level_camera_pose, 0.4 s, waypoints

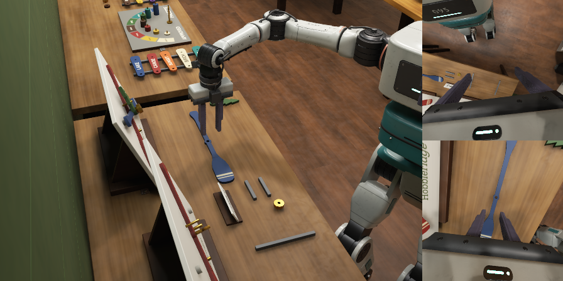R -24 907 1230, -2 100 -1, 92 3 40, 41. L 484 563 804, 0 100 0, 68 0 -74, 128. Base. Camera 997, -2 61 79, 100 3 0
R494727557498600499592503540041 L621641451500600500568500426128 B500500500

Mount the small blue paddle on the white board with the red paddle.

R493746559500600500596499529041
